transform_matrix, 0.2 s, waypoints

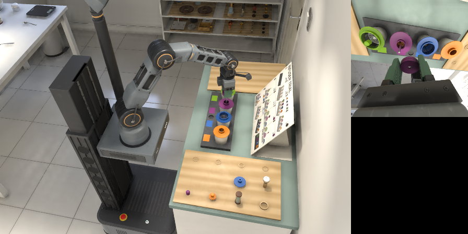R 471 275 193, 1 -1 -100, 34 -94 2, 40. Base. Camera 566 -885 1268, -21 65 -73, 97 23 -8
matrix: 0.940 0.342 0.006 0.471 0.342 -0.939 -0.014 0.275 0.001 0.015 -1.000 0.193; gripper: 0.040
base: 0.000 0.000 0.000

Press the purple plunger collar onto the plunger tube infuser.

matrix: 0.938 0.346 0.003 0.472 0.346 -0.938 -0.006 0.299 0.001 0.006 -1.000 0.192; gripper: 0.031
